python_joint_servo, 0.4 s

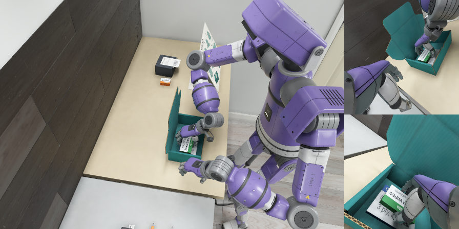R joints 70 31 -112 115 16 -91 124, 345 -90 35, 0 0 -100, 93 -37 0, 51, tips 16 14 124, 21 81 125, 4 81 125, -13 80 121. L joints 22 43 -26 122 51 -69 -9, 370 134 137, 0 -1 -100, -64 77 -1, 62, tips 15 -8 125, 21 -85 126, 4 -86 125, -13 -86 122. Torso joints 524. Base. Camera 571 646 1147, -13 -64 -76, -98 18 1
right.servo_j([1.230, 0.540, -1.962, 2.007, 0.275, -1.582, 2.170])
right.gripper.move(0.051)
right.move_thumb(0.016, 0.014, 0.124)
right.move_index(0.021, 0.081, 0.125)
right.move_middle(0.004, 0.081, 0.125)
right.move_ring(-0.013, 0.080, 0.121)
left.servo_j([0.382, 0.748, -0.450, 2.136, 0.892, -1.210, -0.156])
left.gripper.move(0.062)
left.move_thumb(0.015, -0.008, 0.125)
left.move_index(0.021, -0.085, 0.126)
left.move_middle(0.004, -0.086, 0.125)
left.move_ring(-0.013, -0.086, 0.122)
torso.move(0.524)
base.move(0.000, 0.000, 0.000)

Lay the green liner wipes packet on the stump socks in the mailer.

right.servo_j([1.224, 0.539, -1.963, 1.999, 0.268, -1.576, 2.171])
right.gripper.move(0.058)
right.move_thumb(0.015, 0.012, 0.124)
right.move_index(0.021, 0.083, 0.125)
right.move_middle(0.004, 0.085, 0.125)
right.move_ring(-0.013, 0.084, 0.121)
left.move_thumb(0.015, -0.008, 0.124)
